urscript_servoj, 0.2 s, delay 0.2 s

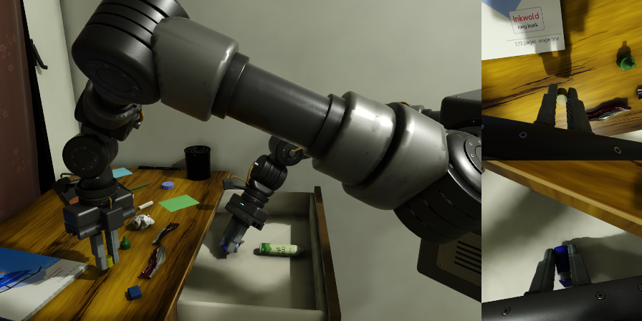R joints 81 -12 -100 49 -43 13 -111, 591 205 32, 4 62 -79, 100 -7 0, 20. L joints -49 136 21 88 -53 29 141, 532 515 147, 1 0 -100, 25 -97 0, 15. Torso joints 534. Camera -111 691 544, 75 -57 -32, -61 -79 -2
servoj([1.4117, -0.2148, -1.7405, 0.8520, -0.7504, 0.2333, -1.9306]) # right
rq_move(209) # right
servoj([-0.8629, 2.3684, 0.3731, 1.5330, -0.9187, 0.5005, 2.4601]) # left
rq_move(221) # left
set_torso([0.534])

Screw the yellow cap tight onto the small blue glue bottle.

servoj([1.4817, -0.1258, -1.5750, 1.0808, -0.8734, 0.0600, -1.5979]) # right
rq_move(254) # right
servoj([-0.6644, 2.2715, 0.4632, 1.7986, -0.8811, 0.3677, 2.5425]) # left
rq_move(255) # left
